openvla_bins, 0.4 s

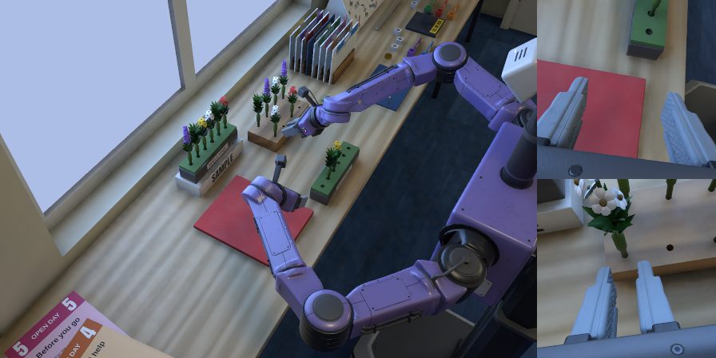R 64 -153 1617, -61 19 77, 50 -66 56, 22. L 58 43 1384, 35 2 94, 86 39 -33, 68. Base. Camera 1225, 1 -65 -76

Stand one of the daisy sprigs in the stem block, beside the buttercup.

120 128 136 128 129 129 60 128 128 128 128 128 128 185 128 128 128
